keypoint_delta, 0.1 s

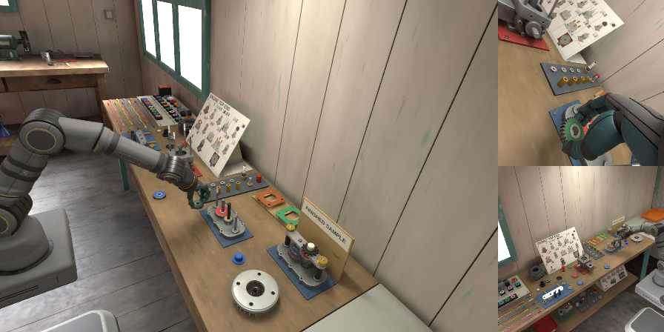R -127 631 797, 0 100 0, 61 0 79, 33, tips 13 16 105, 20 62 106, 6 61 105. Base. Camera 726, 4 51 86, 100 -8 0

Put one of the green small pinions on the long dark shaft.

R550470494505501517498500483t501512498i499493499m500495499 B500500500
